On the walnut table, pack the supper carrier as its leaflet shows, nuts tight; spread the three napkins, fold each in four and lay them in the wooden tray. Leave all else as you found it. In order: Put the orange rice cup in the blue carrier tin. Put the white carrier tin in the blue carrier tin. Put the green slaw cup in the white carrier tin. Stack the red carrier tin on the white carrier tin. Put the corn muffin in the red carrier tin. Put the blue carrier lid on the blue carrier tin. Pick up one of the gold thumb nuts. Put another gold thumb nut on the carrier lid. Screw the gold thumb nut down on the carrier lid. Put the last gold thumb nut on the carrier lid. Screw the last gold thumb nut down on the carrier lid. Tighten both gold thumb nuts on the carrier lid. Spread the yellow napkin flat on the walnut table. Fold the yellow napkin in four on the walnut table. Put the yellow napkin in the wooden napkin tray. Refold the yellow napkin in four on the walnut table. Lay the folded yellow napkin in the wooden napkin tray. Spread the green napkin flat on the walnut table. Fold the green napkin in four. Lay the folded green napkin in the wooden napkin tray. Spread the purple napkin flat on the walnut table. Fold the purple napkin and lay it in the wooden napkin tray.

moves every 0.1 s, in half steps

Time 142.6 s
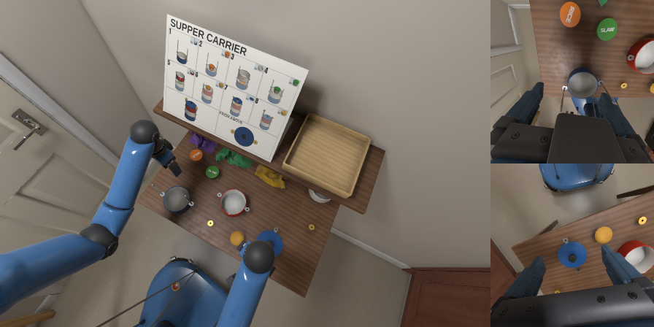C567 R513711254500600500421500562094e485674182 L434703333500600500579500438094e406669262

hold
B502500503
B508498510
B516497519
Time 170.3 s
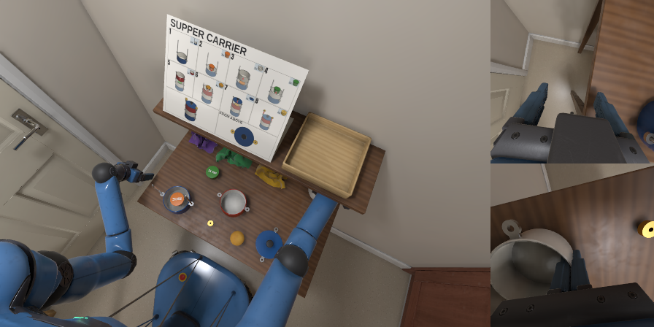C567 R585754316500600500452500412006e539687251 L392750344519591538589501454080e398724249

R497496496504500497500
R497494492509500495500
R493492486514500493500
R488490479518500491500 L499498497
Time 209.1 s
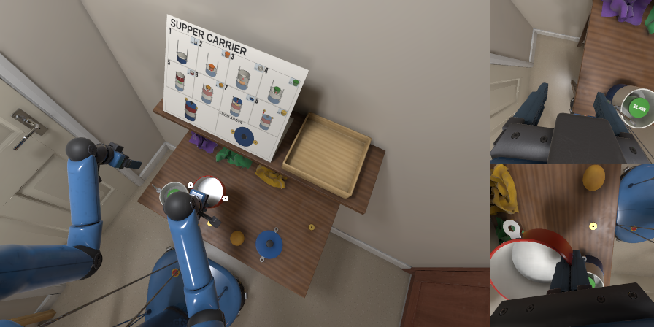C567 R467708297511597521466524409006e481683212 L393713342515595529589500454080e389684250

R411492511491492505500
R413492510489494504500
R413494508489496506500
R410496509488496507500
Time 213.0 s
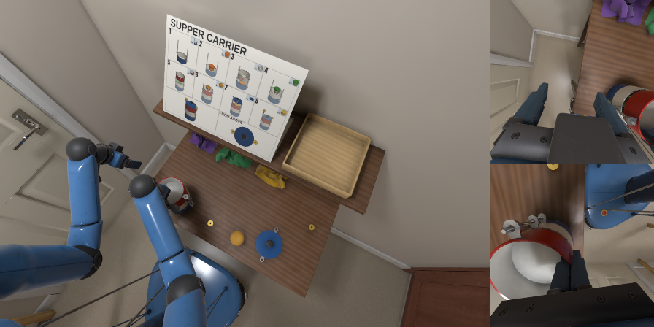C567 R429726300500600499469499405006e467676230 L393713342515595529589500454080e389684250

R500506500
R500506500
R500506500
R500508500
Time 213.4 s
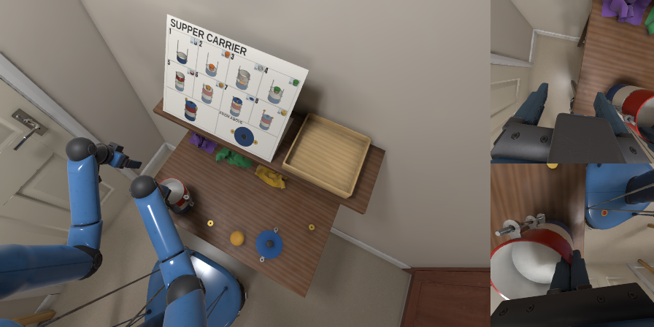C567 R429728300500600499469499405006e467676230 L393713342515595529589500454080e389684250

R500508500
R500506500
hold
R500498500500500500500
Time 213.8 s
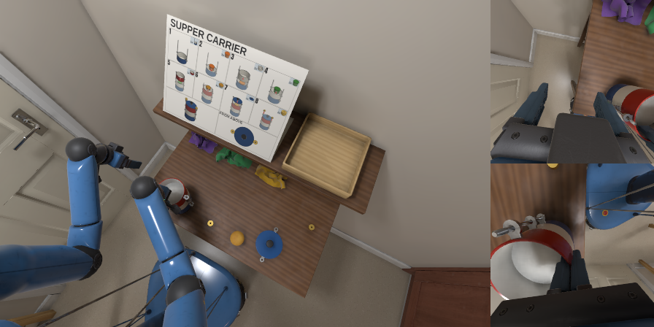C567 R429729300500600500469500405006e467676230 L393713342515594529589500454080e389684250

hold
hold
hold
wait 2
R501500498500500500516
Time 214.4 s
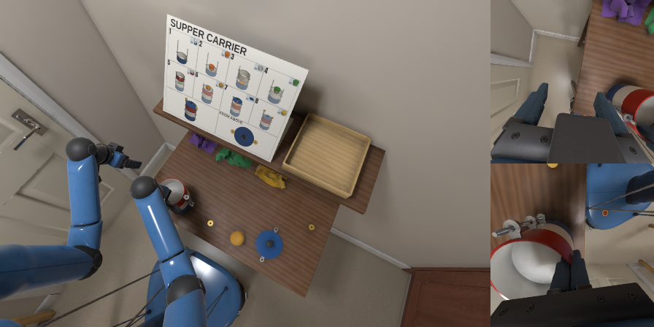C567 R429729300500600500469500405006e467676230 L393713342515595529589500454080e389684250

hold
hold
hold
hold
hold
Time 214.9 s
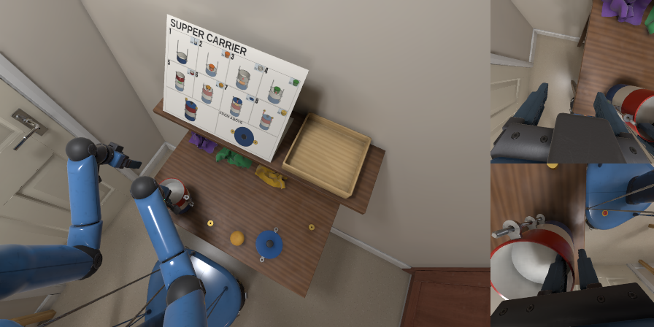C567 R429729300500600500469500405022e467676230 L393713342515595529589500454080e389684250

R500500500500500500504
hold
R500498500500500500493
hold
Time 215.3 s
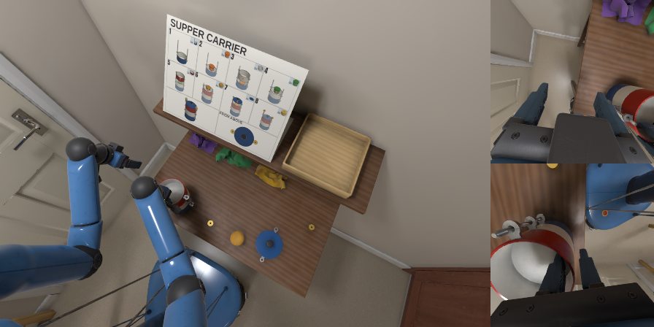C567 R429729300500600500469500405026e467676230 L393713342515595529589500454080e389684250

hold
hold
hold
hold
R500498500500500500507
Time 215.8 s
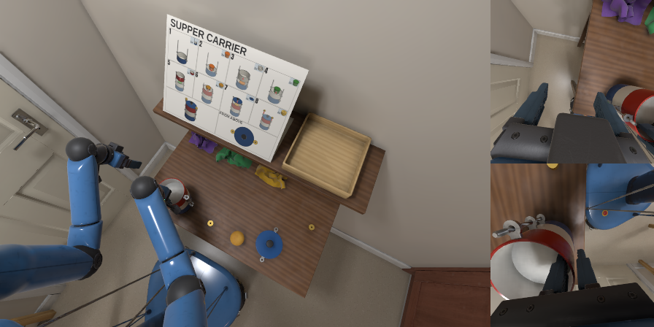C567 R429729300500600500469500405019e467676230 L393713342515595529589500454080e389684250

R500494500
R500486500
R500474500
R501462498
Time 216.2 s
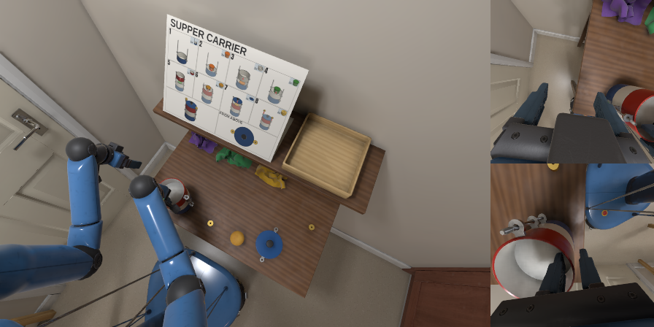C567 R430726300500600500469500405026e467676230 L393713342515595529589500454080e389684250

R502456496
R507454494500502500503
R521462488503504499500
R534474479505506498506
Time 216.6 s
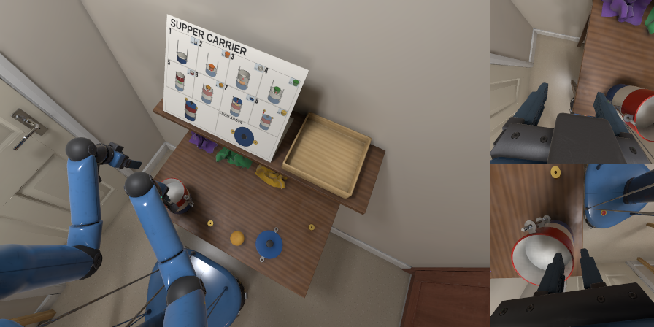C567 R432717299500600501467501405029e468676230 L393713342515595529589500454080e389684250

R548486469506510496500
R559494464506512496506
R567504461506514496500
R568512463506516496509
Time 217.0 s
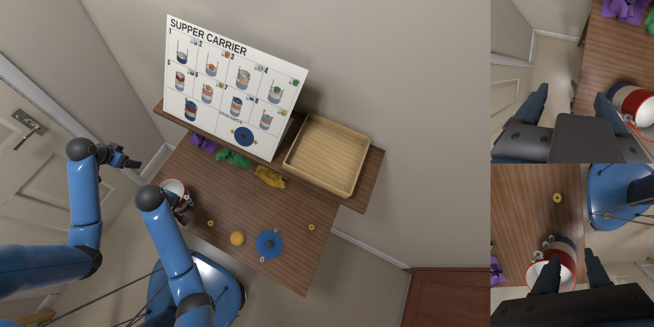C567 R444715291503600506459506409041e475681219 L393713342515595529589500454080e389684250

R567522470505520498500
R567528474502520501508
R568534477500520500500
R567538479502522501509
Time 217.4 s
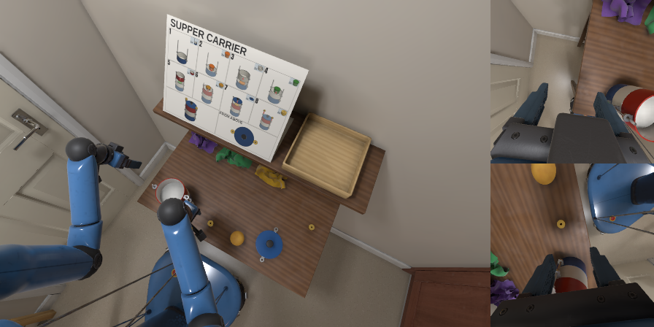C567 R459721285504600507446508416058e481684208 L393713342515594529589500454080e389684250

R567536479502522501500
R567536479500522500508
R567536479499522502500
R567538480499522502503
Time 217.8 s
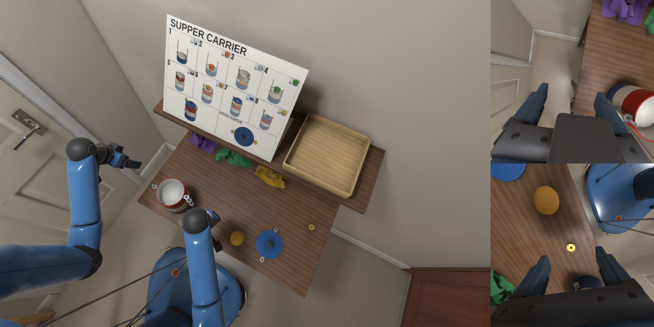C567 R474729281503600507432507427075e485684199 L393713342515594529589500454080e389684250

R567540480499520502500
R567540480496520503500
R564542481494520504500
R560542484492518503500
